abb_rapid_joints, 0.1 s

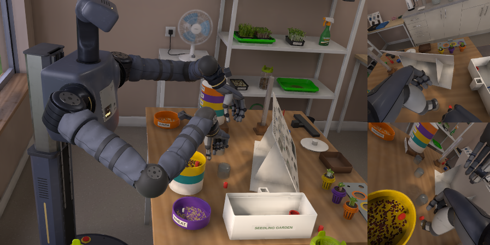R joints 67 19 -68 100 66 -69 2, 497 71 150, 5 0 -100, 33 94 1, 14, tips 15 26 124, 15 67 126, 7 43 74, -10 40 66, -21 39 60. L joints 78 39 -61 115 53 -104 104, 555 144 275, 14 -32 -94, -80 -60 8, 33, tips 15 -23 124, 21 -71 125, 4 -71 126, -12 -71 122, -28 -74 109. Torso joints 680. Base. Camera 578 -1170 885, -14 88 -44, 98 20 8
T_ROB_R: MoveAbsJ [66.7,18.7,-67.8,99.8,65.6,-69.3,2.3], vmax, fine, tool0;
T_ROB_R: g_MoveTo 14.2;
T_ROB_R: Set_thumb [14.5,26.1,124.5];
T_ROB_R: Set_index [15.1,67.2,125.8];
T_ROB_R: Set_middle [6.7,43.4,74.1];
T_ROB_R: Set_ring [-9.7,39.9,65.7];
T_ROB_R: Set_little [-21.4,39.4,59.5];
T_ROB_L: MoveAbsJ [78.5,39.4,-60.7,114.5,52.5,-104.4,104.5], vmax, fine, tool0;
T_ROB_L: g_MoveTo 33.3;
T_ROB_L: Set_thumb [15.2,-22.6,124.5];
T_ROB_L: Set_index [21.3,-70.9,125.0];
T_ROB_L: Set_middle [4.4,-70.9,125.6];
T_ROB_L: Set_ring [-12.3,-71.4,121.6];
T_ROB_L: Set_little [-27.9,-73.6,109.4];
Set_torso [680.1];
Set_base [0.0,0.0,0.0];

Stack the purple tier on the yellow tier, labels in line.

T_ROB_R: MoveAbsJ [65.4,17.7,-67.0,96.3,62.9,-69.1,9.4], vmax, fine, tool0;
T_ROB_R: g_MoveTo 13.9;
T_ROB_R: Set_thumb [14.7,25.5,124.5];
T_ROB_R: Set_index [15.0,67.4,125.7];
T_ROB_R: Set_middle [6.6,43.5,74.3];
T_ROB_R: Set_ring [-9.7,39.9,65.9];
T_ROB_R: Set_little [-21.3,39.4,59.7];
T_ROB_L: g_MoveTo 32.9;
T_ROB_L: Set_thumb [15.3,-22.8,124.0];
T_ROB_L: Set_ring [-12.2,-71.6,121.7];
T_ROB_L: Set_little [-27.9,-73.7,109.4];
